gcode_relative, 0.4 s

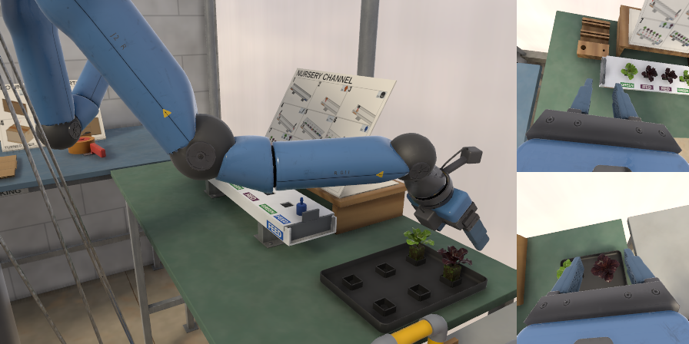R 693 -428 964, 67 -1 -74, -2 -100 0, 74. L 414 395 1124, 64 -6 -77, -9 -100 1, 38. Base. Camera 45 -847 1321, 45 83 -33, 87 -48 -2

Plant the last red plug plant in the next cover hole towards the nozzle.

T1 G91 G1 X0.2 Y0.2 Z-3.0
